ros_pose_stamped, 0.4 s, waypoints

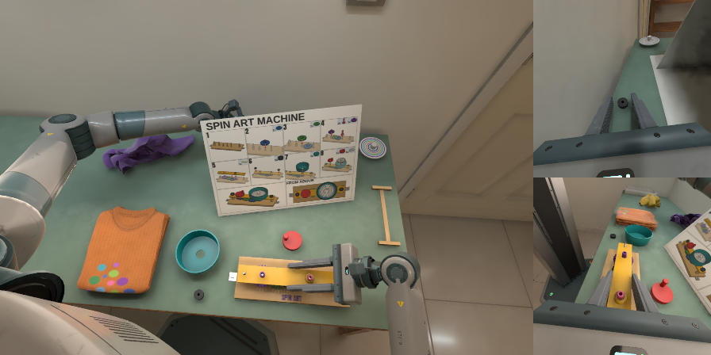R 385 -107 53, -38 75 -55, 89 45 0, 43. L 779 196 28, 60 -57 -56, -69 -73 0, 42. Base. Camera 217 -143 832, 43 27 -86, 52 -86 -2
right_pose: {position: {x: 0.3848, y: -0.1068, z: 0.0529}, orientation: {x: -0.462, y: -0.750, z: -0.248, w: 0.404}}
right_gripper: {position: 0.0428}
left_pose: {position: {x: 0.7790, y: 0.1955, z: 0.0280}, orientation: {x: 0.821, y: -0.327, z: 0.436, w: 0.172}}
left_gripper: {position: 0.0421}
base: {forward: 0.0000, left: 0.0000, turn_left: 0.000}

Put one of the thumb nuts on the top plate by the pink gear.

right_pose: {position: {x: 0.3853, y: -0.1065, z: 0.0510}, orientation: {x: -0.464, y: -0.750, z: -0.247, w: 0.401}}
right_gripper: {position: 0.0331}
left_pose: {position: {x: 0.7817, y: 0.1927, z: 0.0197}, orientation: {x: 0.821, y: -0.326, z: 0.436, w: 0.172}}
base: {forward: 0.0005, left: -0.0001, turn_left: -0.001}
